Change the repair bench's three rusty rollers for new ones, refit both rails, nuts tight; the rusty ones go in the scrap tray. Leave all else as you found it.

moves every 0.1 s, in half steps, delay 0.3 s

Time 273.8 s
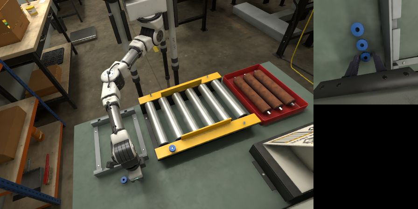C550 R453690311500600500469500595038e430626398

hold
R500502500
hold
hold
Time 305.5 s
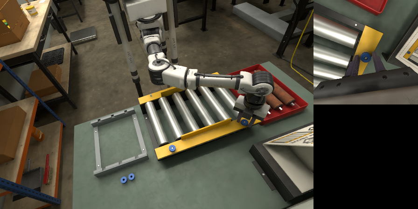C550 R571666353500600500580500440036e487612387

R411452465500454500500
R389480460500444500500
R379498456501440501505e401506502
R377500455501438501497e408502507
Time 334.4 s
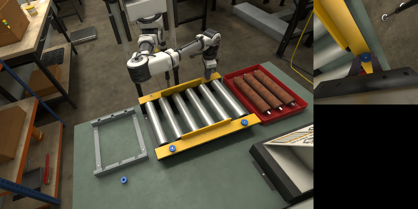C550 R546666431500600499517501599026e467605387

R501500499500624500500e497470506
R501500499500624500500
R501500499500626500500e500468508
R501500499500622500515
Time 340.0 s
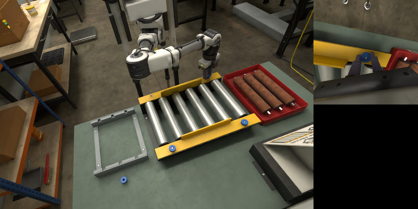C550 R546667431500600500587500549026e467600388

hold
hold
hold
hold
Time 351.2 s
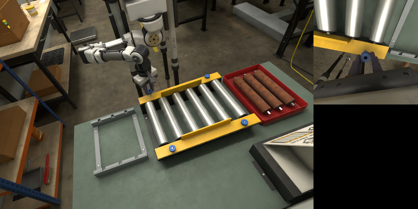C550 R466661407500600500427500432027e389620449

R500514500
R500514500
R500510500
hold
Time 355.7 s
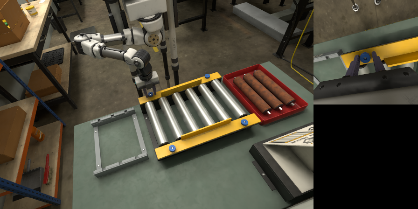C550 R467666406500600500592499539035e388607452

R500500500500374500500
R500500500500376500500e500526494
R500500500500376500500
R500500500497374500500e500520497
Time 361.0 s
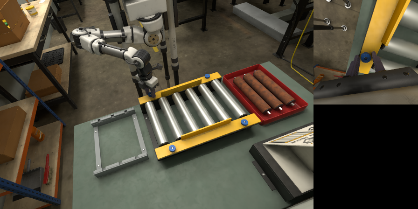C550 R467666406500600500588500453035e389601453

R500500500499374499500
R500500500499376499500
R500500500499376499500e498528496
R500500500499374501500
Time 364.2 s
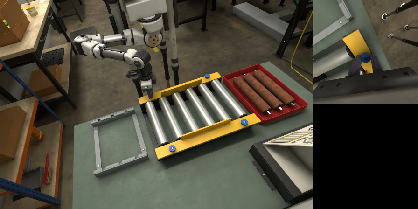C550 R466666406500600500506500600026e388608452

R501500501501624499500
R501500501503624500500e506468503
R501500501503626500500
R501500501501626499500e509464505
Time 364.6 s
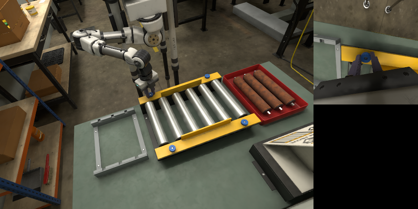C550 R466666406500600499582501557026e389601453

R501500501501626499500
R501500501501626499500e510464507
R501500501501626499500e503496503
R501500501500624500500
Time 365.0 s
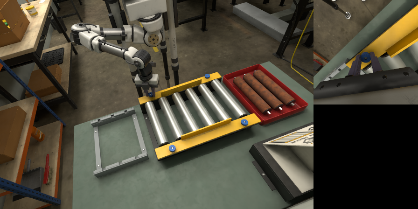C550 R466666406500600500596500471026e391594453

R501500501500622500515
R501500501501604499509
R501500501501574499500
R500500500500502500500
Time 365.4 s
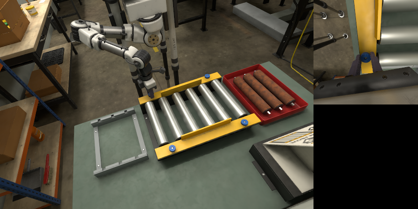C550 R467666406500600500537500407026e392590454

R499500499500432500500
R500500500500390500500e489534495
R500500500500378500500
R500500500499376499500e493532496
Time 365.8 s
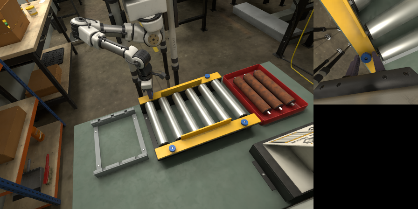C550 R467666406500600500519500402035e392590454

R500500500499376499500
R500500500497374500500
R500500500499374501500e494534492
R500500500500374500500
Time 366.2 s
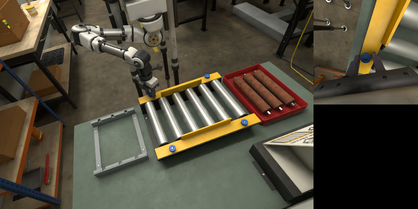C550 R467666406501600500582500443035e390595453

R500500500500376500500e497526494
R500500500500376500500
R500500500499374501500e497524494
R500500500499374499500
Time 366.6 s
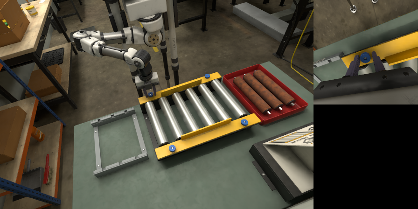C550 R467666406500600500596499529035e389603452

R500500500499376499500e501524496
R499500499500376500500
R500500500499374501500e501520493
R500500500500374500500
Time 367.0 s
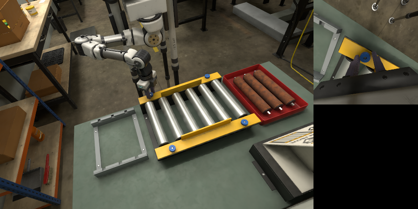C550 R467666406500600500527500596035e388610452

R500500500499374499500e501520499
R500500500499376499500
R500500500499376499500e500524497
R500500500500376500500
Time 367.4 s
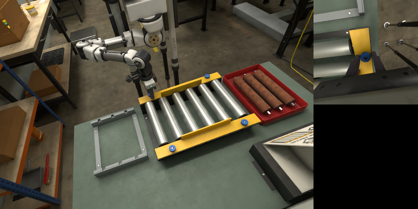C550 R467666406500600500450500587035e388614450

R500502500499374501500e500516494
R501502501499374499500
R500498500499378499479e503518500
R499498499500396500500
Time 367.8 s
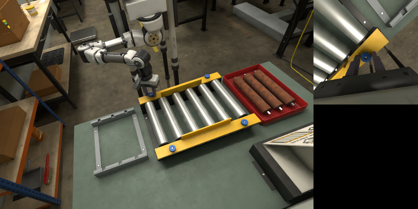C550 R467667406500600500400500504035e388619450

R500502500499420501500
R500502500500454500500
hold
hold
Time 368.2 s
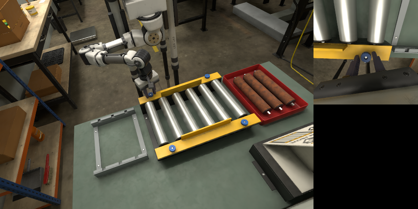C550 R467666406500600500420500440034e389622450

hold
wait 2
R501500501501544499500
R501500501501588499500
R501500501500614500500e499484501
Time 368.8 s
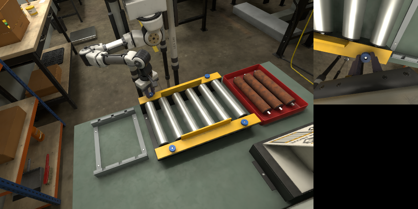C550 R466667406499600500429499430026e389623449

R501500501500622500500
R501500501501626499500e500480503
R501500501501626499500
R501500501501626499500
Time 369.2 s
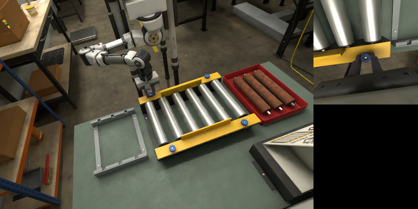C550 R466667406499600500404499473026e389622450

R501500501501626499500e499484501
R501500501501626499500
R501500501501626499500
R501500501501626499500e499482504
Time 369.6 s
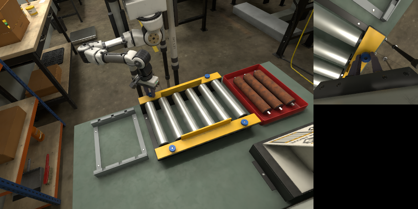C550 R466667406499600500419500559026e388618450

R501500501501624499500
R501500501501624499500e502474504
R501500501503626500500
R501500501503626500500
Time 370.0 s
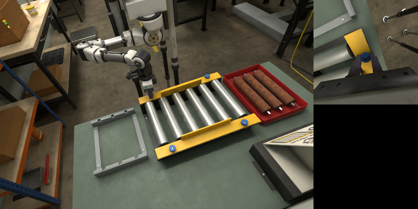C550 R466667406500600500496500600026e388615451

R501500501501626499500
R501500501501626499500e502476504
R501500501501624499500
R501500501501624499500
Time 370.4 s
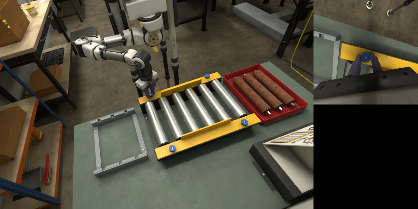C550 R466667406499600500575501566026e388610451

R501500501501626499500e503472506
R501500501501626499500
R501500501501626499500
R501500501501626499500
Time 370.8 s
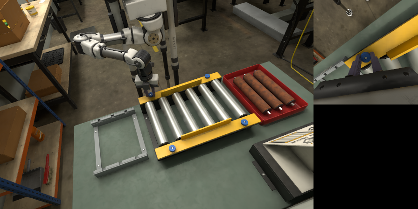C550 R466667406499600500598501482026e389605452

R501500501501622499514e504472504
R501500501501604499508
R501500501501572499500
R501500501500502500500
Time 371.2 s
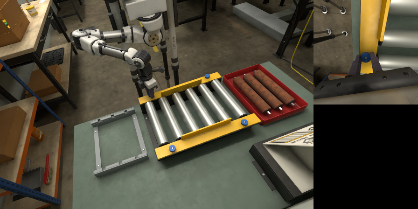C550 R466667406500600500547500412026e389600452

R500500500500432500500e497514497
R501500499499392499500
R500500497499378499500
R500500500500376500500e496526496
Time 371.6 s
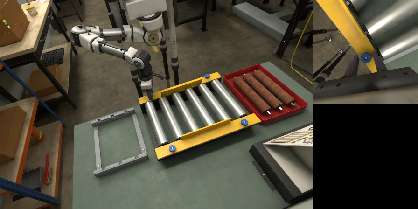C550 R467667406500600500502500400040e390597453

R500500500500374500500
R500500500500374500500e498520496
R500500500500374500500
R500500500499376499500
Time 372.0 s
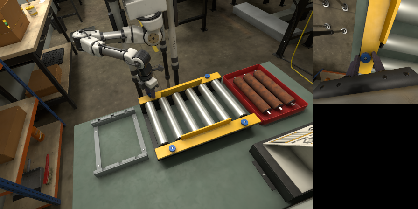C550 R467667406500600500575500434034e389602452

R500500500499376499500e500522497
R500500500497376500500
R500500500499374501500
R500500500500374500500e498522496
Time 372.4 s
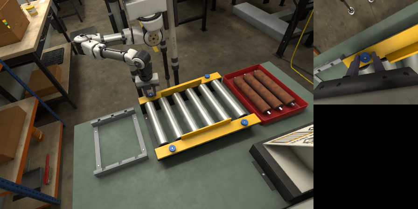C550 R467667406500600500598500518034e388608451

R500500500500374500500
R499500501500376500500e499516499
R500500500499376499500
R500500500499374499500e501516499
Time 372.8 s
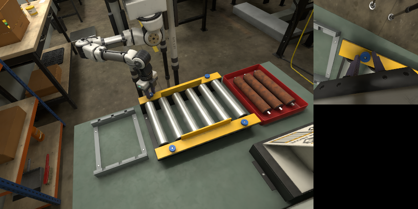C550 R467667406500600500537500593034e388613451

R500500500497374500500
R500500500499376501500
R500500500499376501500e501514496
R500500500500374500500
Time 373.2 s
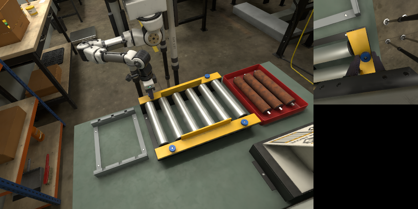C550 R467667406500600500450500587034e388617450

R500500500500374500500e497514500
R500500500499374499500
R500500500499378499480e500514503
R500498500500396500500
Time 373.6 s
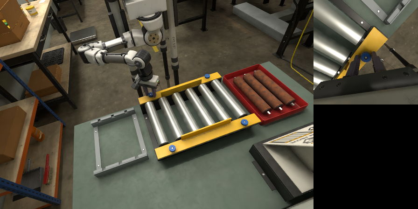C550 R467667406500600500403500526034e388620450

R500502500500428500500
R500502500500498500500
R501500501501568499500e501490501
R501500501500610500500
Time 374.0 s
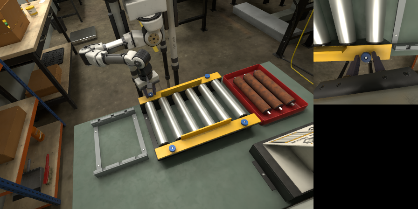C550 R467666406500600500416500445034e389623450

R501500501500622500500e497484503
R501500501501626499500
R501500501501626499500e499478501
R501500501501626499500
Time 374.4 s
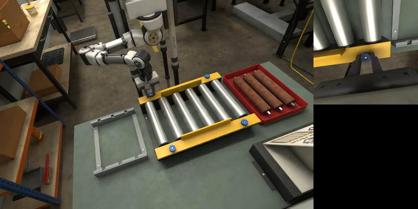C550 R466667406500600499404499473027e388622450

R501500501501626499500
R501500501501626499500
R501500501501624499500
R501500501501624499500e500480503
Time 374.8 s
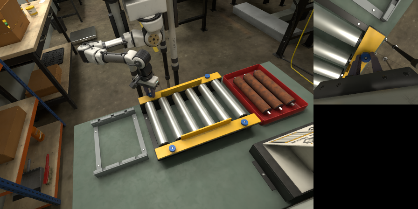C550 R466667406499600499419500559026e388618450

R501500501501626499500
R501500501501626499500e497480506
R501500501501626499500
R501500501501626499500e500476506
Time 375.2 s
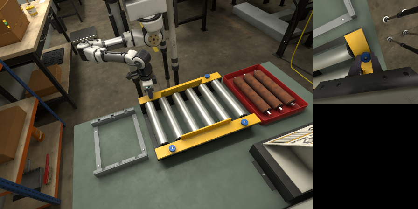C550 R466667406499600500506500600026e388613450

R501500501501626499500
R501500501501624499500
R501500501501624499500e502478504
R501500501501626499500
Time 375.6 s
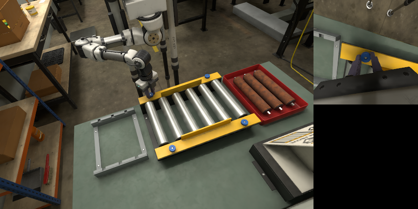C550 R466667406499600500576501566026e388610451

R501500501501626499500
R501500501501626499500e504474504
R501500501501626499500
R501500501501626499500
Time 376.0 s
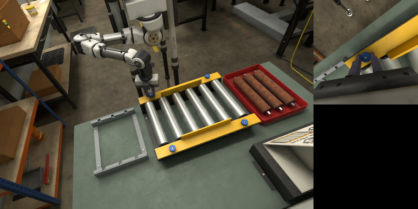C550 R466667406499600500598501482026e389605451

R500500500500620500500e504474504
R500500500500490500500
hold
hold
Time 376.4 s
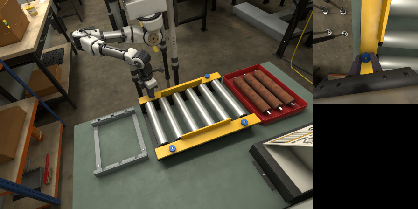C550 R467667406500600500548500412026e389601452

hold
hold
R500500500500514500500
R500500500500530500500
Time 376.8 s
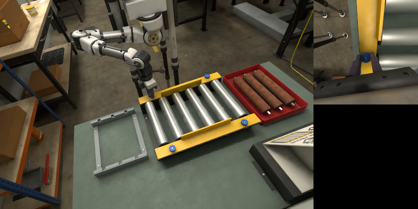C550 R467667406500600500551500414026e389601452

R500500500500540500500
R500500500500540500500
R500500500500526500500
hold
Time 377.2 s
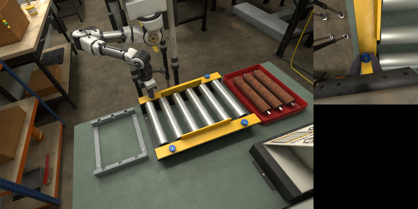C550 R467667406500600500543500410026e389601452

R499500501500506500500
hold
hold
R499500501500504500515
